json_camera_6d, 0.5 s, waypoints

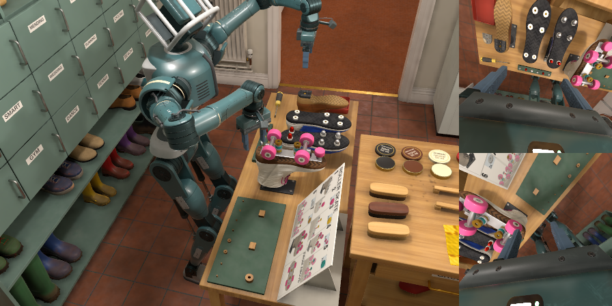R 86 -37 1437, 7 75 66, -83 41 -38, 60. L 307 -376 1636, 7 75 66, -27 65 -71, 110. Base. Camera 1257, -7 -75 -66
{"right": {"position": [0.086, -0.037, 1.437], "rotation": [0.554, 0.522, -0.649, -0.830, 0.412, -0.376], "gripper": 0.060}, "left": {"position": [0.307, -0.376, 1.636], "rotation": [0.961, 0.129, -0.244, -0.268, 0.653, -0.709], "gripper": 0.110}, "base": [0.000, 0.000, 0.000]}

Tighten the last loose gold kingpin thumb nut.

{"done": true}
